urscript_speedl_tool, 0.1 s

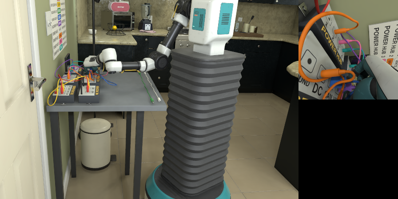R -331 421 1576, -14 74 66, -98 -21 3, 5, tips 6 33 124, 16 60 127, 7 46 63, -10 43 55, -22 42 50. Base. Camera 1338, 2 34 94, 100 -6 0

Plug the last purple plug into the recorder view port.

speedl(in_tool([0.010, -0.005, 0.004, 0.00, 0.00, 0.00]), a=5)
rq_move(255)
set_thumb([0.000, 0.000, 0.000])
set_index([0.000, 0.000, 0.000])
set_middle([0.000, 0.000, 0.000])
set_ring([0.000, 0.000, 0.000])
set_little([0.000, 0.000, 0.000])
set_base([0.000, 0.000, 0.00])
